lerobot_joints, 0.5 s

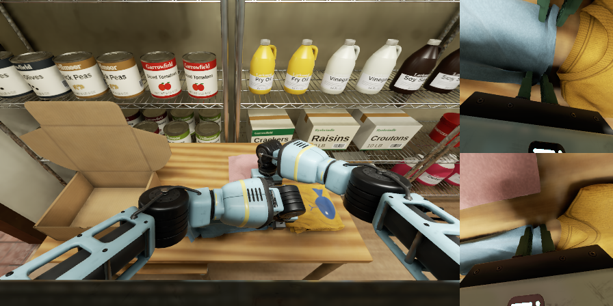R joints 76 14 -89 51 -96 84 36, 501 -138 815, -26 -1 -97, 4 -100 0, 18. L joints 70 -15 -96 61 52 -81 86, 394 -142 816, 19 7 -98, 5 -100 -6, 18. Torso joints 509. Base. Head 0 44. Camera 105 0 1439, 72 0 -69, 0 -100 0
{"right_j1.pos": 75.7, "right_j2.pos": 13.6, "right_j3.pos": -89.1, "right_j4.pos": 51.4, "right_j5.pos": -96.4, "right_j6.pos": 83.8, "right_j7.pos": 35.6, "right_grip.pos": 16, "left_j1.pos": 69.6, "left_j2.pos": -15.4, "left_j3.pos": -96.1, "left_j4.pos": 61.3, "left_j5.pos": 51.5, "left_j6.pos": -80.9, "left_j7.pos": 85.5, "left_grip.pos": 16, "t1.pos": 509.4, "forward.pos": 0.0, "left.pos": 0.0, "turn_left.pos": 0.0, "pan.pos": 0.1, "tilt.pos": 44.0}

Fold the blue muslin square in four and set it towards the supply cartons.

{"right_j1.pos": 75.5, "right_j2.pos": 12.5, "right_j3.pos": -89.2, "right_j4.pos": 50.0, "right_j5.pos": -96.3, "right_j6.pos": 83.8, "right_j7.pos": 35.3, "right_grip.pos": 4, "left_j1.pos": 69.5, "left_j2.pos": -14.7, "left_j3.pos": -96.2, "left_j4.pos": 61.7, "left_j5.pos": 51.7, "left_j6.pos": -81.2, "left_j7.pos": 85.1, "left_grip.pos": 4, "t1.pos": 508.9, "forward.pos": 0.0, "left.pos": 0.0, "turn_left.pos": 0.0, "pan.pos": 0.1, "tilt.pos": 43.9}
